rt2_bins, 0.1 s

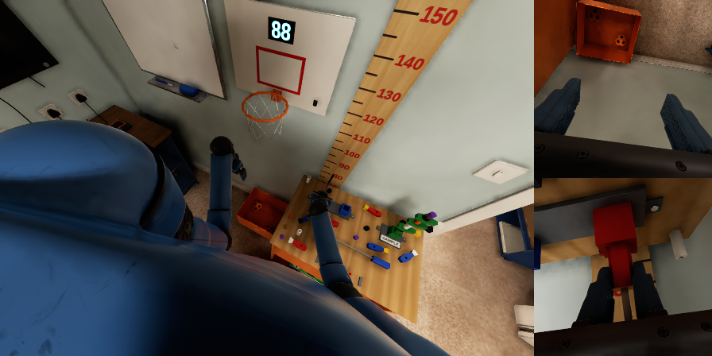R 598 -22 813, 74 0 -68, 0 100 0, 25. L 429 384 961, 17 6 -98, -1 100 6, 94. Base. Camera 90 32 1654, 47 25 -85, 47 -88 0

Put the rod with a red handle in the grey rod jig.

0 128 128 126 127 127 129 146 128 128 128 128 128 128 0 128 128 128
